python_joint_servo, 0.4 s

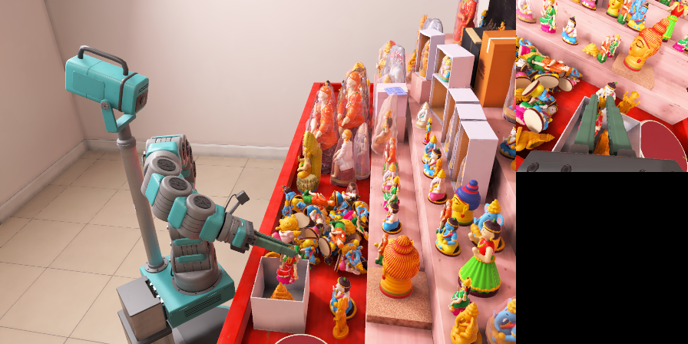R joints 117 1 -1 23 64 28 77, 119 -507 163, 74 -49 -46, -44 -87 22, 13. Torso joints 202. Camera -332 -1190 851, 43 76 -50, 85 -53 -7
arm.servo_j([2.045, 0.009, -0.011, 0.395, 1.118, 0.484, 1.336])
arm.gripper.move(0.013)
torso.move(0.202)

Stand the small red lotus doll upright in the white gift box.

arm.servo_j([2.012, 0.009, 0.007, 0.439, 1.107, 0.447, 1.194])
arm.gripper.move(0.009)
